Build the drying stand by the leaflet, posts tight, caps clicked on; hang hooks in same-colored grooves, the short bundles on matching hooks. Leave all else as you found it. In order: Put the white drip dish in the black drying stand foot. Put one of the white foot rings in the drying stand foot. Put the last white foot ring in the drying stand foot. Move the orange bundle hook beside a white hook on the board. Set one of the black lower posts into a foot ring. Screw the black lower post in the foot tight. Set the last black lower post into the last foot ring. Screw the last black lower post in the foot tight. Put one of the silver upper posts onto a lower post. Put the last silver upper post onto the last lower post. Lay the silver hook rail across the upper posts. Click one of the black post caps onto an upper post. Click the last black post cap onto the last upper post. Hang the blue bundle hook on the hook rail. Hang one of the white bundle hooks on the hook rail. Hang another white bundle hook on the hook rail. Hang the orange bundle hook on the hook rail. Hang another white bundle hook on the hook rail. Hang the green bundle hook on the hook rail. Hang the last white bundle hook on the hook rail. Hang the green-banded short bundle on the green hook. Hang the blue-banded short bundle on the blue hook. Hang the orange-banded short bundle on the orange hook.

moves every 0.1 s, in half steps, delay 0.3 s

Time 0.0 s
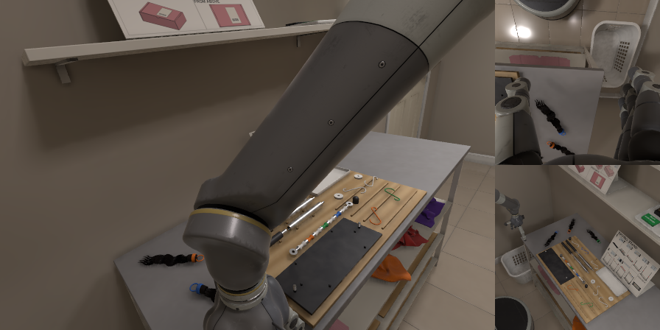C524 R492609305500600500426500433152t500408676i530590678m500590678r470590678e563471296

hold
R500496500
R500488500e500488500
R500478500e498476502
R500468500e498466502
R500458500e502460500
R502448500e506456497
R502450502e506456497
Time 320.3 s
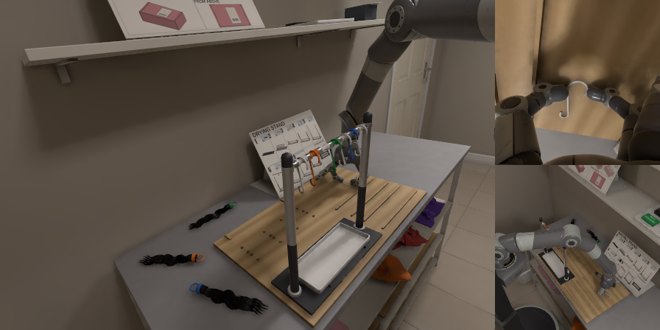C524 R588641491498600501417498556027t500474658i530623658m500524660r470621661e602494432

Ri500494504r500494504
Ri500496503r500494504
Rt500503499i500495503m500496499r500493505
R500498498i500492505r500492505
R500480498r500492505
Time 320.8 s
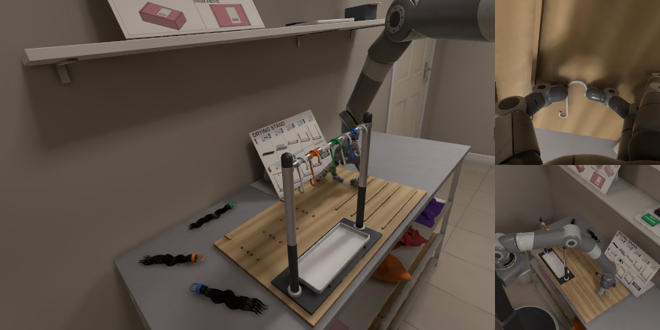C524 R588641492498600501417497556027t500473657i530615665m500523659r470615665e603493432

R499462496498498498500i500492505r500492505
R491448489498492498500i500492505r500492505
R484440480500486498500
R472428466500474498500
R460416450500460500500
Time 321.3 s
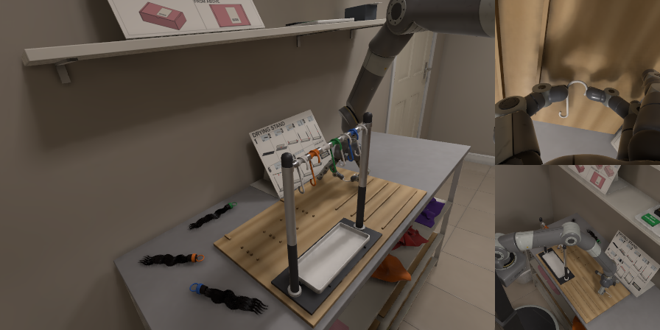C524 R587634490498600501416498554027t500473657i530606671m500523660r470606671e602486431

R453406441500454500500
R452400437498452498500
R450398435498450498500
R450398435498450498500e490412440
R450398435498450498500
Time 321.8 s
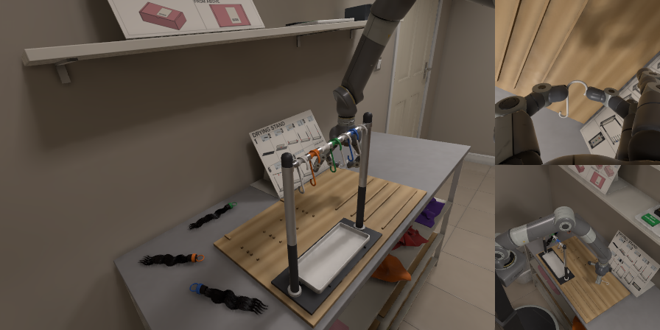C524 R575607475498600502401498516027t500473657i530602673m500523660r470602673e600461421

R446400432498450498500
R447402430498450498500
R447404428498450500500
R447408426498450500500
R445410424498450498500
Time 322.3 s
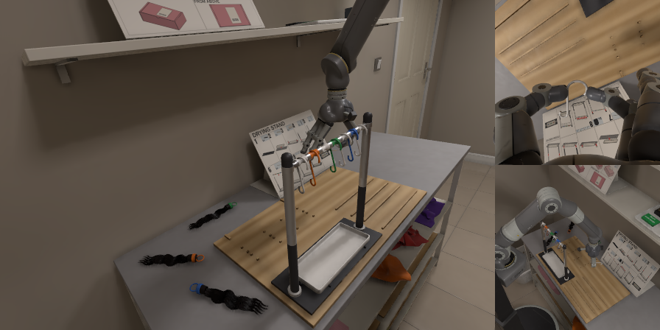C524 R561579456499600502405499468027t500473657i530602673m500523660r470602673e599438403

R442412422498450498500
R440414419498450498500
R441416416496450497500
R441420416496450499500
R445428412498448500500
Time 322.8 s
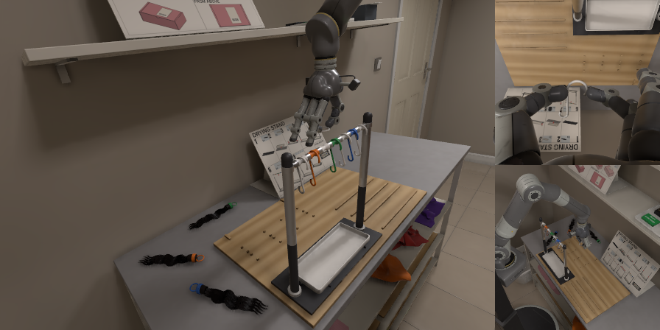C524 R548557437499600502428500431027t500473657i530602673m500523660r470602673e602423384

R450436407498444500500
R461454400498436500500
R472472391498428498500
R487494383498420498500
R496510380498416500500
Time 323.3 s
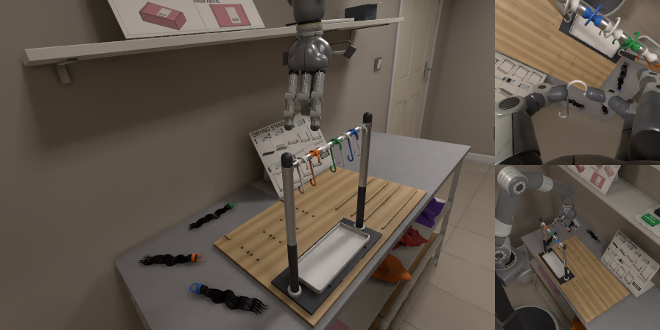C524 R533538408499600501481501402027t500473657i530602673m500523660r470602673e605415368

R502520395498424500500
R502524420498442500500
R500530456498468500500
R500532486498488500500
R500520498
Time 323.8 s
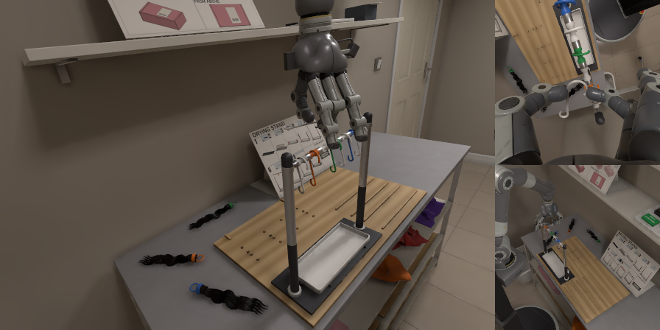C524 R533542381500600501546500411027t500473657i530602673m500523660r470602673e607412357

hold
hold
hold
hold
R498500502
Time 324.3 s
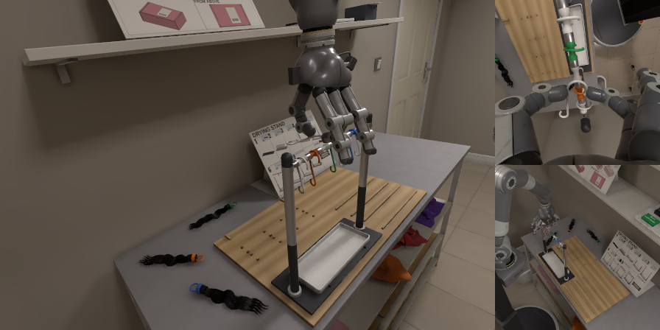C524 R533546380500600500548500413027t500473657i530602673m500523660r470602673e605413359

hold
hold
R500500502
hold
hold
R504508499
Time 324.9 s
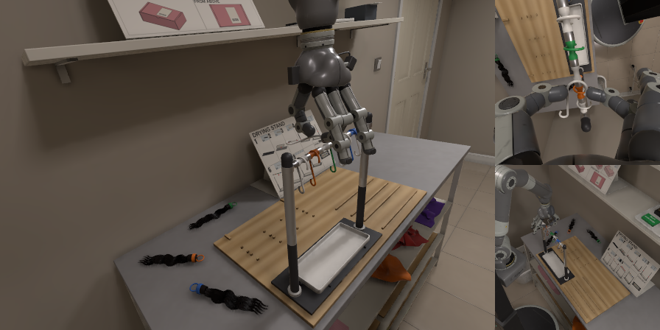C524 R532546380500600500548500412027t500473657i530602673m500523660r470602673e605413360

R506516499
R502520500
R500522500
R502520500
R502516502
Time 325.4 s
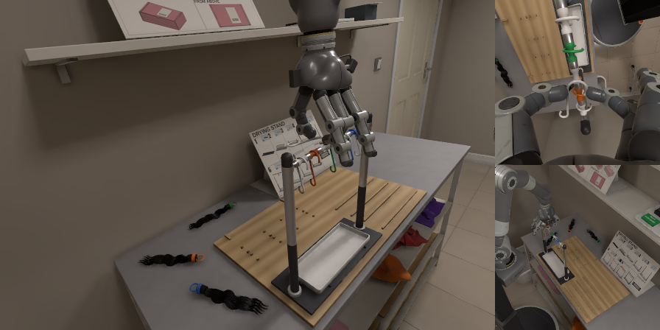C524 R533549380500600500548500412027t500473657i530602673m500523660r470602673e604414361

R504514503
R507516505
R511516509
R513510512
R509504509t500502499i500499500r500499500
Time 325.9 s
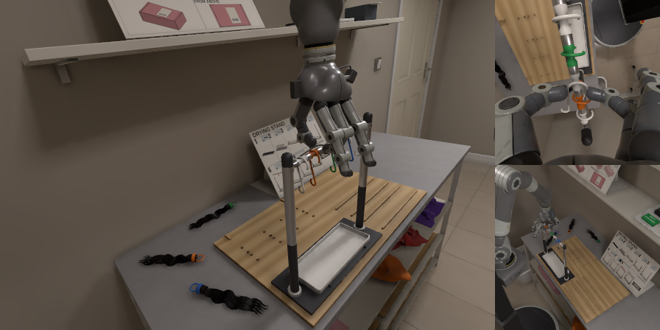C524 R534554381500600500548500412027t500473657i530602673m500524660r470602673e602415365

Rt500501500i500502498m500497499r500502498
R500502500i500505497r500505497
Ri500507496r500507496
Ri500506497r500506497
Ri500501500m500499500r500501499
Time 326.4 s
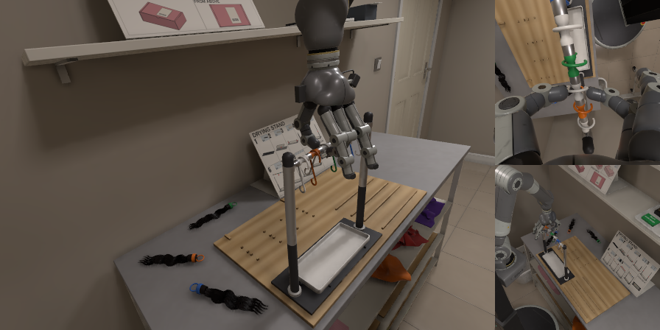C524 R535555383500600500548500412027t500473657i530603672m500524660r470603672e602415365

Rt500500499i500496502m500499500r500496502
Rt500498500m500502500
Rt500497500m500503500
Rt500495501m500505500
Rt500497501i500509495r500508495
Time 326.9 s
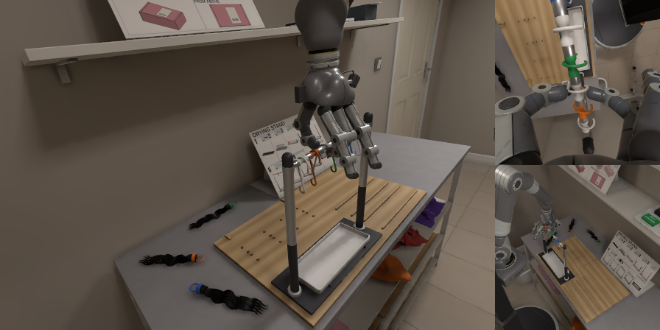C524 R535555383500600500548500412028t500473657i530604672m500524660r470604671e602415365

Ri500514491r500513492
Rt500499500i500515490r500514491
Ri500512491r500512491
Ri500508493r500509493
R500492500i500505495
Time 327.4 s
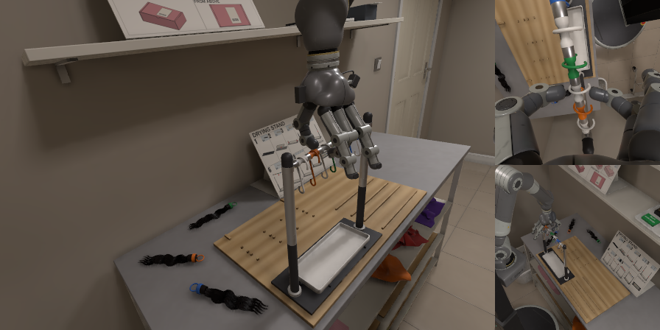C524 R535555383500600500548500412036t500469658i530613666m500529661r470613666e602415365

R500478500i500503497r500504497
R500462500
R500452498
R500446500i500501500
R500444502
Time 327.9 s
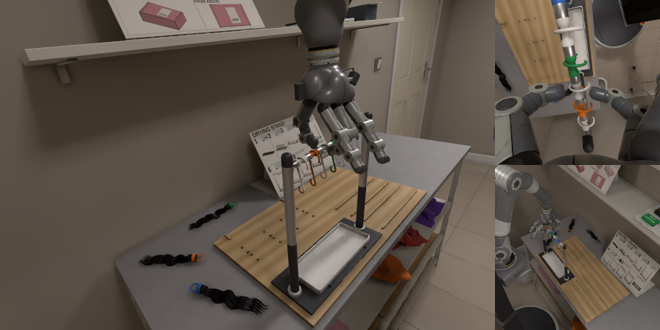C524 R535552383500600500548500412037t500469658i530624657m500529661r470624657e604414362

R500444500
R500446500
R500452500
R500460500
R500472502
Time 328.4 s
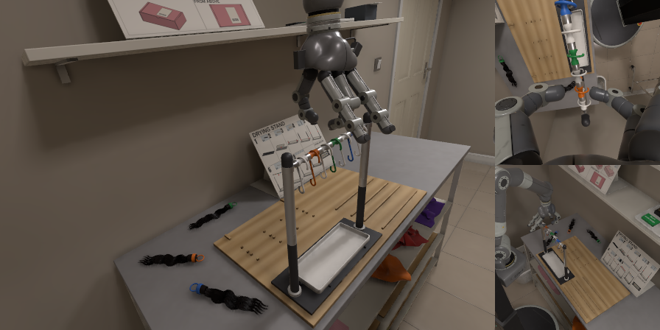C524 R535535382500600500548500412037t500469658i530625657m500529661r470624658e611411350

hold
hold
hold
hold
Rt500498503m500503502
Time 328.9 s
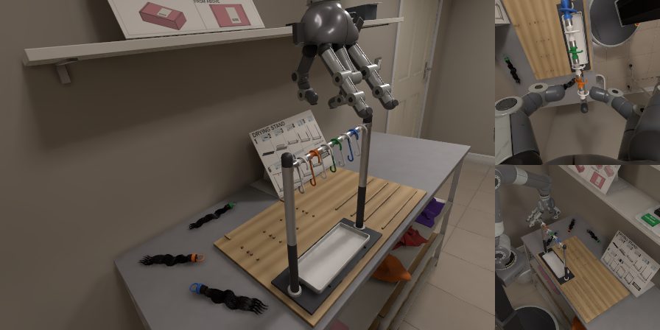C524 R536529383500600500548500412037t500469658i530625657m500529661r470624658e612410346

Rt500489511m500515512
Rt500464521m500538519
Rt500451517m500547515
Rt500452507m500540506
Rt500469499
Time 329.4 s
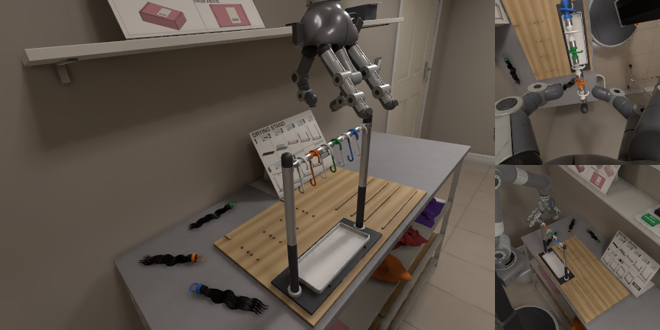C524 R535529383500600500548500412082t500449674i530625657m500554677r470624658e612410347

Rt500483497m500514498
hold
Rt500498499
R493502509500506502500t500508500m500491500
R478510527501518506500t500512500m500488500
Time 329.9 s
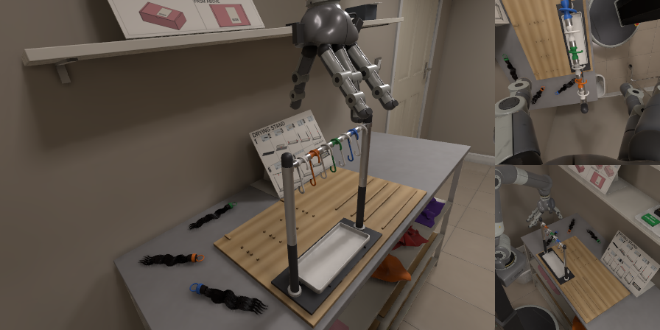C524 R535529383500600500548500412152t500408676i530625657m500589678r470624658e612410347

R459518551502530512500t500511500m500489500
R443526569504540517500t500509499m500490499
R435532582504548519500t500507499m500489499
R430540588503550523500t500507500m500489500
R428550587501550524500t500507499m500488500
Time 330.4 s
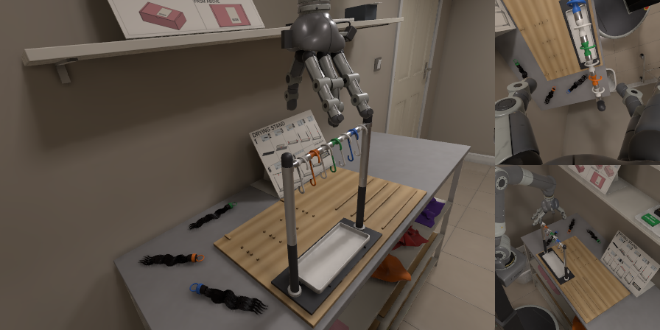C524 R525534395491600503523505403129t500422676i530625657m500574678r470624658e608412356

R431560584499548522500t500507500m500487501
R435568578499544522500t500508499m500488500
R440578573499538522500t500508500m500488500
R444586569497534520500t500509500m500488500
R449594566498532518500t500509500m500488500
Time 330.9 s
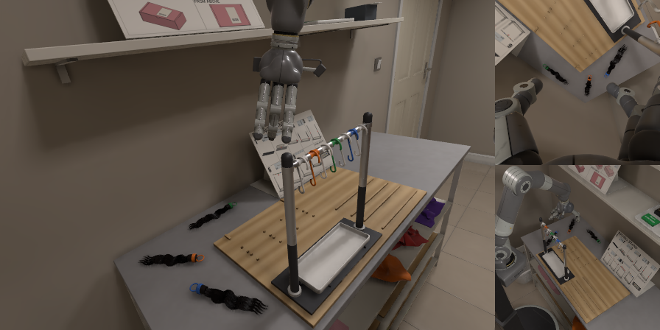C524 R506550418475596509477503403100t500432676i530625657m500556678r470624658e595422377

R449600564498530518500t500510500m500488500
R452602560496528518500t500510500m500488500
R454602560496528518500t500510500m500488500
R455604563496526518500t500509500m500488500
R455604563496524518500t500511500m500495500
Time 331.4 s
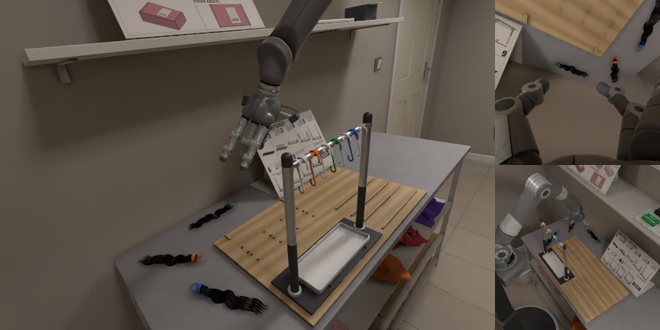C524 R491577436464592513450493414071t500444676i530625657m500538678r470624658e579440394

R456604561494524517500t500512500m500495500
R458604561494524515500t500512500m500496500
R458606561494524515500t500512500
R460598557494522515500t500512500
R467586550496518514500t500501499m500497499
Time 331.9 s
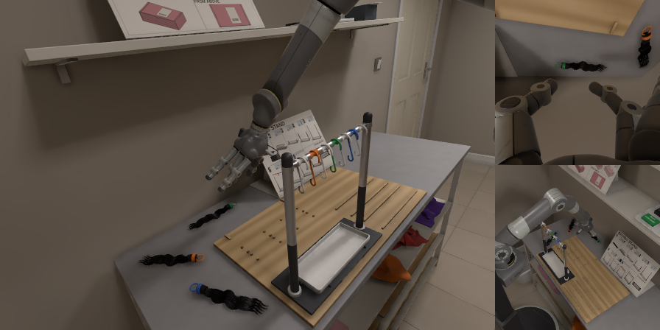C524 R480603451456588516434480427048t500458676i530625657m500529678r470624658e569469409

R475566539498514512500t500503499i500497502m500493498r500498502
R482546526499510510500t500502500i500500499m500500499r500501499
R490524517499506506500t500505499i500499501m500497499r500499500
R497508508t500506499i500494505m500496499r500496503
Rr500493506
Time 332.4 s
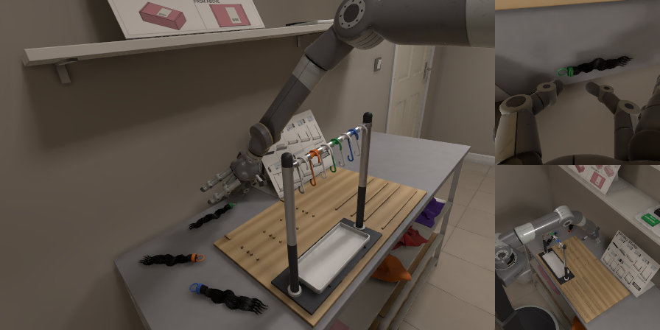C524 R471625464450584519426469440033t500467676i530623658m500523677r470623658e566496415

Rt500499500i500502498m500503501r500505495
Rt500501501m500506502r500509492
hold
R496502501
R483510506r500503497
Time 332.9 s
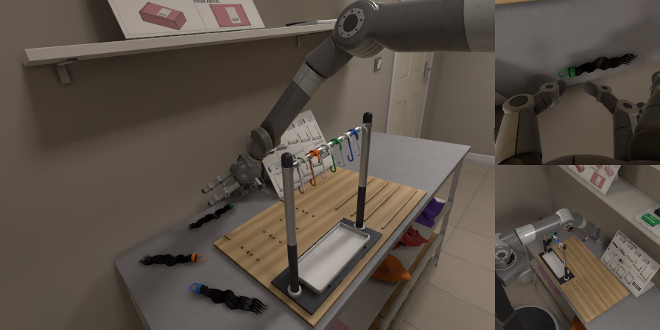C524 R471625464449584519426469440031t500470675i530623658m500524678r470620662e566497416

R470520510m500501500r500505496
R468526514
R472526512
R483524508r500503497
R494524503
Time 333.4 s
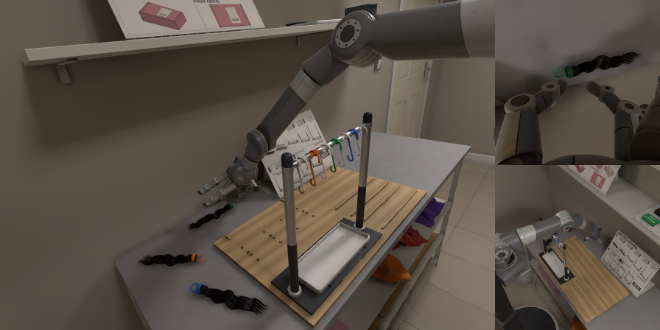C524 R465629466449584519426469440032t500471676i530624657m500526678r470622659e563505414

R498524502
R500524498r500503497
R506520489
R511518479
R516514468
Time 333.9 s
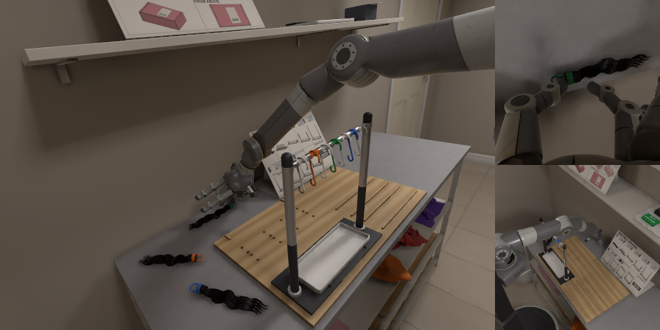C524 R463635468449584520426469440031t500472675i530624657m500526678r470622659e562514413

R522512458t500499501
R524506459
R527506463t500498501
R530506468t500497501
R536506472
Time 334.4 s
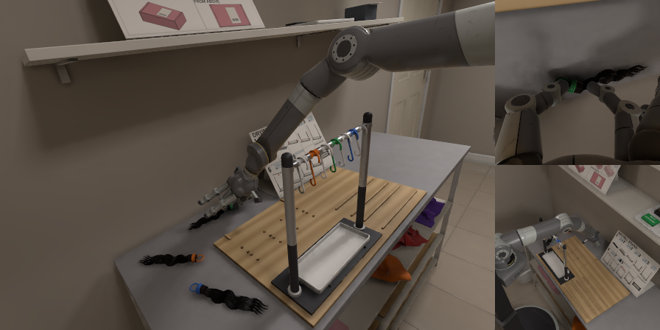C524 R468637460449584520426469440030t500473675i530624657m500526678r470622659e562507413

R539506481t500496501
R542506489
R540506499t500495502
R539504509
R538504519t500494502
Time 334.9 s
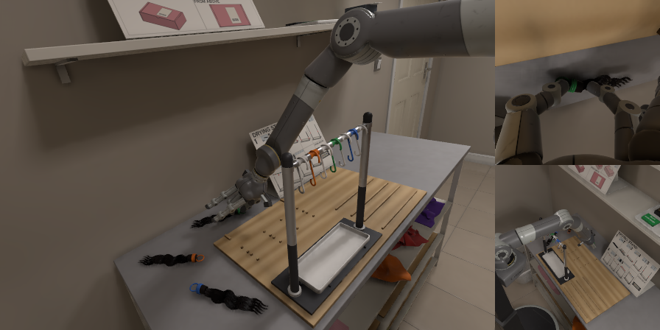C524 R476637455449583520426469440030t500474675i530624657m500526678r470622659e565500415

R535504525
R533500525t500493502
R530494520
R519480509
R514468502t500496500
